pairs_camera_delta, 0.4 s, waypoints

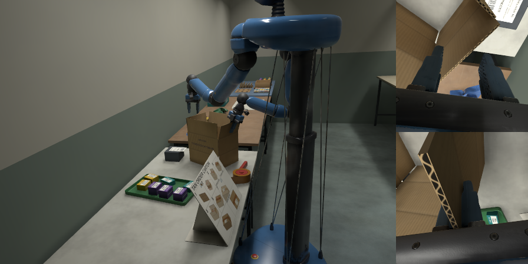R 213 -10 1948, -31 88 35, 68 46 -57, 7. L -31 -144 2083, 4 92 40, -96 -7 26, 50. Base. Camera 850, -7 -95 -30

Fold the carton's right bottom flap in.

R: position x=+0 y=+0 z=+0 rotation rx=+0.0 ry=+0.0 rz=-0.2 grip=-7 | L: position x=-1 y=+3 z=+19 rotation rx=-4.7 ry=+25.8 rz=+6.9 | base forward=+0 left=+0 turn_left=+0.0
